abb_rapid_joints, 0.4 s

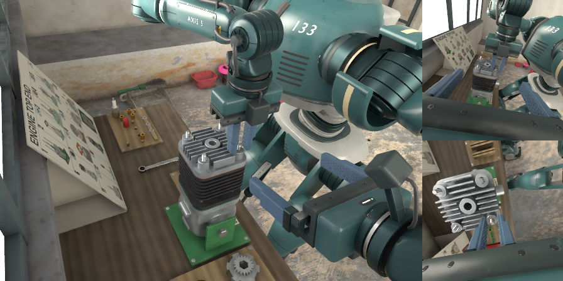R joints 101 -11 -83 92 102 -95 14, 289 142 991, -2 -1 -100, -100 0 2, 21. L joints 133 104 -123 111 -22 84 -76, 311 304 1072, 1 -97 -26, -100 -1 0, 110. Torso joints 338. Base. Camera 563 511 1366, -39 -67 -63, -89 45 6
T_ROB_R: MoveAbsJ [100.8,-10.9,-83.0,91.8,101.9,-94.8,13.8], vmax, fine, tool0;
T_ROB_R: g_MoveTo 21.0;
T_ROB_L: MoveAbsJ [133.3,103.5,-123.3,110.8,-22.3,83.8,-76.1], vmax, fine, tool0;
T_ROB_L: g_MoveTo 109.5;
Set_torso [338.1];
Set_base [0.0,0.0,0.0];

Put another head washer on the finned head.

T_ROB_R: MoveAbsJ [102.1,-10.5,-81.2,91.5,103.2,-96.4,13.5], vmax, fine, tool0;
T_ROB_L: MoveAbsJ [133.3,103.6,-123.2,110.8,-22.4,83.7,-76.1], vmax, fine, tool0;
